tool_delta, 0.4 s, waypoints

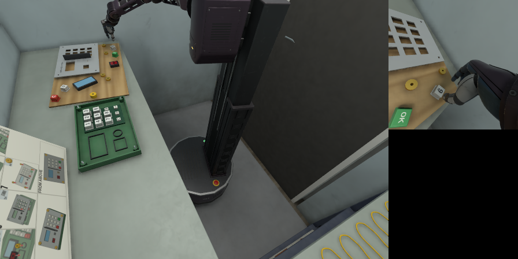R -484 568 1187, 0 100 0, -76 0 65, 21, tips 12 16 104, 12 62 105, 6 36 62, -9 34 55, -18 33 50. Base. Camera 1501, 5 77 64, 100 -7 0

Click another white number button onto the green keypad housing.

R501501552500500500502t500499500i500501500m500501499r500500500l500500500
